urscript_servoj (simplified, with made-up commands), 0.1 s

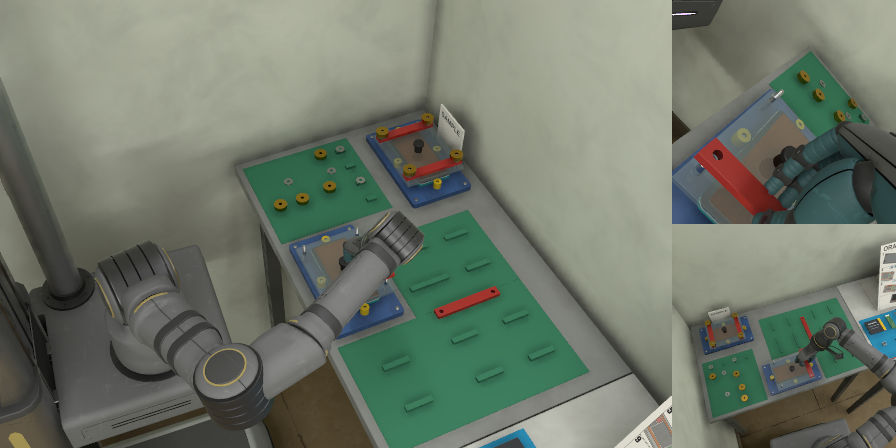R joints 78 81 97 109 -50 79 -64, 406 -21 872, 1 -8 -100, -7 99 -8, 13, tips 13 24 105, 18 50 105, 3 50 105. Torso joints 475. Base. Camera 89 -765 1923, 23 62 -75, 94 -35 0
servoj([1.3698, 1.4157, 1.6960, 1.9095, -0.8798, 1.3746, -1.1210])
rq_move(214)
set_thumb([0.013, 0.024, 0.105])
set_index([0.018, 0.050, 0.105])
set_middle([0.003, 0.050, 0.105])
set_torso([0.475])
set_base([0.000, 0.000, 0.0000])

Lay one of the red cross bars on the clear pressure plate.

servoj([1.3718, 1.4226, 1.6816, 1.9153, -0.8890, 1.3636, -1.1262])
rq_move(254)
set_thumb([0.014, 0.041, 0.100])
set_index([0.017, 0.040, 0.102])
set_middle([0.003, 0.044, 0.103])
